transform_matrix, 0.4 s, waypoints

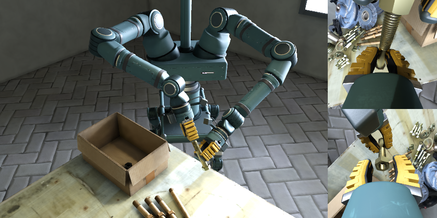R 631 -35 200, 34 30 -89, 89 19 40, 46. L 659 5 121, 59 -69 -41, -79 -40 -47, 16. Camera 1517 -141 933, -82 1 -57, 3 100 -3
right matrix: -0.293 0.894 0.339 0.631 0.935 0.194 0.296 -0.035 0.199 0.404 -0.893 0.200; gripper: 0.046
left matrix: -0.161 -0.788 0.594 0.659 -0.599 -0.401 -0.693 0.005 0.785 -0.467 -0.407 0.121; gripper: 0.016

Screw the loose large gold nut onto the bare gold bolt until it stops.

right matrix: -0.332 0.891 0.310 0.631 0.898 0.198 0.392 -0.034 0.288 0.408 -0.866 0.199; gripper: 0.044
left matrix: -0.161 -0.788 0.595 0.658 -0.597 -0.402 -0.694 0.006 0.786 -0.467 -0.406 0.122; gripper: 0.007
